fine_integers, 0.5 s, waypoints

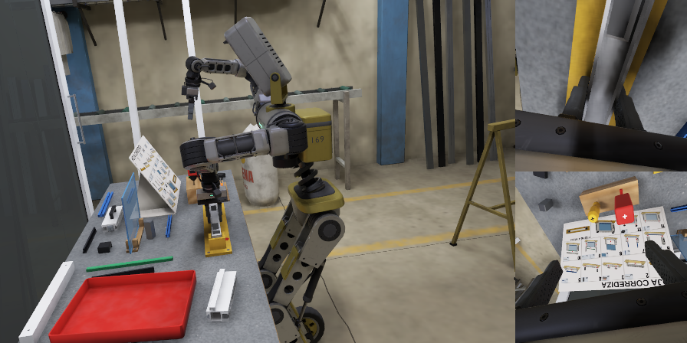R 364 -403 1131, 21 -14 -97, 1 99 -14, 110. L 314 -34 776, 0 0 -100, 100 0 0, 32. Base. Camera 312 1485 1436, -11 -95 -31, -99 14 -8
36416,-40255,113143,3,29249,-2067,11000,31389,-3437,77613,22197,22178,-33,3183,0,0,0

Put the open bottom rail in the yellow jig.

36434,-40239,113132,9,29253,-2108,11000,31392,-3326,77337,22170,22147,-56,4982,-17,-4,6
